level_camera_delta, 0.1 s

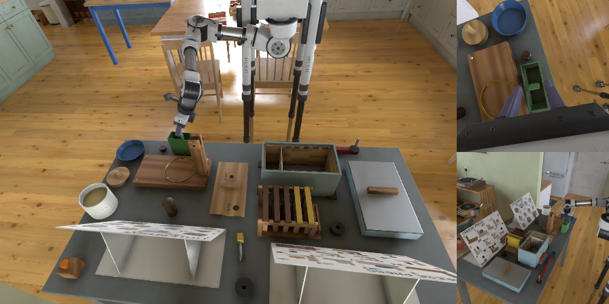R -267 706 796, -40 91 8, 20 0 98, 45. Base. Camera 848, -6 74 67, 100 8 0

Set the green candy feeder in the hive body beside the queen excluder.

R503520500500500500500 B500500500
